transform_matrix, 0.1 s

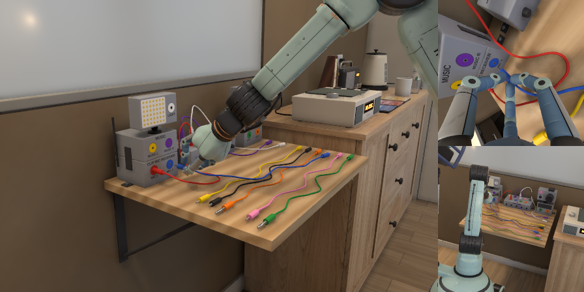R 596 131 46, 71 -2 -71, -71 2 -71, 8, tips 0 -18 145, 8 2 143, -9 3 143. Base. Camera 17 776 348, 58 -77 -28, -80 -60 0
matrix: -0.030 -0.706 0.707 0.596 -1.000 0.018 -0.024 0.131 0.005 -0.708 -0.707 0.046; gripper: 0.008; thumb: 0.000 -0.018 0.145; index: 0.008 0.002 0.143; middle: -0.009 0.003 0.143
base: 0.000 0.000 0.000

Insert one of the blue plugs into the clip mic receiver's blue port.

matrix: -0.047 -0.705 0.708 0.600 -0.998 0.056 -0.011 0.131 -0.031 -0.707 -0.707 0.047; gripper: 0.000; index: 0.001 0.002 0.139; middle: -0.003 0.003 0.140
